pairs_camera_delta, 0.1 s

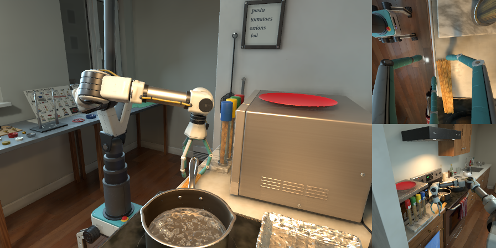R 17 185 936, -13 95 29, 48 32 -82, 74, tips 0 -43 200, 37 22 199, -37 22 199. Base. Camera 1384, 2 -96 -29

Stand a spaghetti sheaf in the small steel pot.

position x=+3 y=+4 z=-13 rotation rx=+0.0 ry=-0.1 rz=+0.0 grip=+1 thumb thumb_x=+0 thumb_y=+0 thumb_z=+0 index index_x=+1 index_y=+1 index_z=+0 middle middle_x=-1 middle_y=+0 middle_z=+0 | base forward=+0 left=+0 turn_left=+0.0
